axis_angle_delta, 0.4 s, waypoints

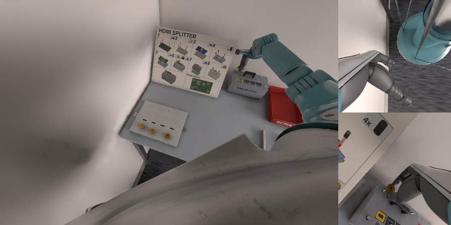R 486 -665 974, 1 -1 -100, 70 -71 1, 10, tips 15 29 124, 15 65 125, 7 44 65. L -22 257 644, -71 0 -70, -70 3 71, 96, tips 15 12 123, 21 -106 124, 4 -106 125. Base. Head -26 57. Camera 94 -30 1480, 49 -23 -84, -43 -90 0

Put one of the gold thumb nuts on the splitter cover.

right position: 0.4 0.4 -0.9; rotation: 0.17 -0.99 0.01 0.9; gripper: 0.0; thumb: 0.1 0.5 -0.1; index: 0.1 -0.5 -0.1; middle: 0.0 0.0 0.2
base: 0.0 0.0 0.0
head: 0.1 0.0
